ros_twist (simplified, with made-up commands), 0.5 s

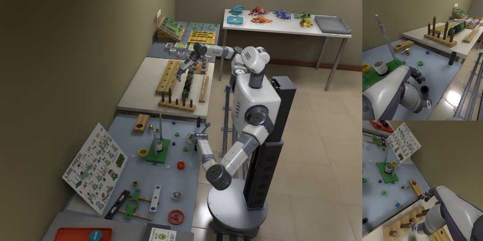R 376 -415 1102, 0 0 -100, 97 26 0, 69, tips 15 5 124, 23 88 125, 7 89 125, -10 40 66, -21 39 59. L 336 -66 845, -38 -39 -84, -72 69 0, 50, tips 15 -14 124, 24 -79 126, 7 -79 126, -10 -40 66, -22 -39 60. Base. Camera 594 1298 2088, -9 -78 -62, -99 10 2

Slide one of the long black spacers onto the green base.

right_twist: {linear: {x: 0.000, y: 0.000, z: 0.000}, angular: {x: 0.00, y: 0.00, z: 0.00}}
right_gripper: {position: 0.069}
right_thumb: {thumb_x: 0.000, thumb_y: 0.000, thumb_z: 0.000}
right_index: {index_x: 0.000, index_y: 0.000, index_z: 0.000}
right_middle: {middle_x: 0.000, middle_y: 0.000, middle_z: 0.000}
right_ring: {ring_x: 0.000, ring_y: 0.000, ring_z: 0.000}
right_little: {little_x: 0.000, little_y: 0.000, little_z: 0.000}
left_twist: {linear: {x: -0.001, y: 0.000, z: -0.025}, angular: {x: 0.00, y: -0.01, z: 0.00}}
left_gripper: {position: 0.033}
left_thumb: {thumb_x: -0.001, thumb_y: -0.012, thumb_z: 0.000}
left_index: {index_x: 0.000, index_y: 0.016, index_z: 0.000}
left_middle: {middle_x: 0.000, middle_y: 0.018, middle_z: 0.000}
left_ring: {ring_x: 0.000, ring_y: 0.000, ring_z: 0.000}
left_little: {little_x: 0.000, little_y: 0.000, little_z: 0.000}
cmd_vel: {linear: {x: 0.000, y: 0.000}, angular: {z: 0.000}}
